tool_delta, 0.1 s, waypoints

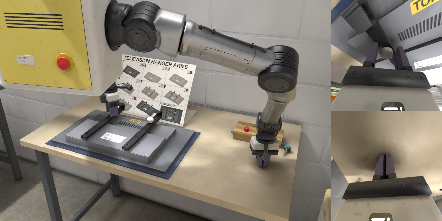R 360 717 974, 0 100 0, -100 0 3, 4. L -256 642 1274, 0 100 0, 44 0 -90, 42. Base. Camera 1531, -1 45 89, 100 1 0

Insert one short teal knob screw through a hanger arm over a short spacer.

R500500500500500500496 L500500500500500500500 B500500500
